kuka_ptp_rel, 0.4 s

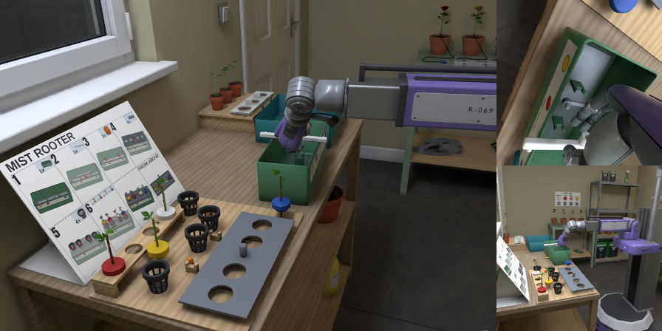R joints -8 91 87 -36 -79 -62, 651 -68 146, 0 -93 -37, 46 33 -83, 26, tips 15 27 122, 23 68 123, 7 68 122, -9 31 78, -18 32 70. Torso joints 610. Camera 338 1007 616, 37 -82 -44, -92 -39 -5

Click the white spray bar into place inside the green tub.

PTP_REL {A1 3.02, A2 2.46, A3 -14.4, A4 5.82, A5 3.34, A6 10.24}
GRIP(25.9)
